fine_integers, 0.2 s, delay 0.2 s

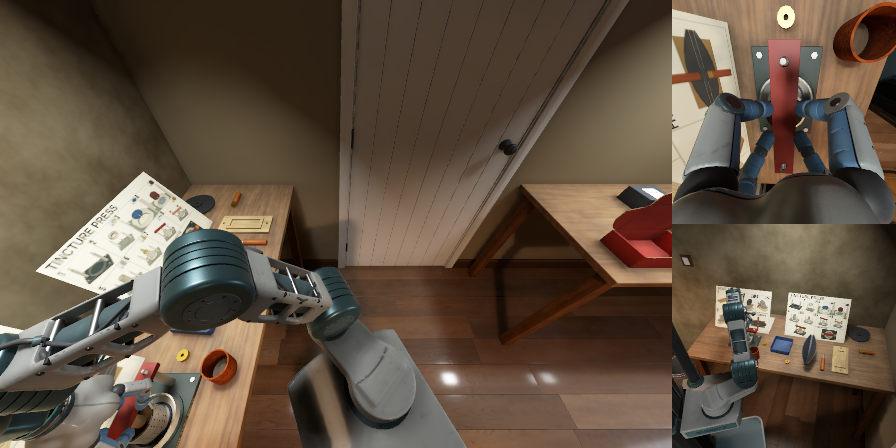R 223 499 132, 3 4 -100, -94 -35 -4, 44, tips 0 -31 157, 32 0 157, 0 32 156, -31 0 157. Base. Camera 13 129 716, 63 -30 -72, -42 -91 0
22291,49865,13177,-25389,17675,-60,4408,0,-3138,15671,3180,0,15654,0,3170,15635,-3143,0,15669,0,0,0

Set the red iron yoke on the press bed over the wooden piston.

22284,49832,13189,-25424,17657,-94,788,0,-2039,15272,1231,-150,14858,100,1276,14837,-1240,-150,14868,-2,0,-3
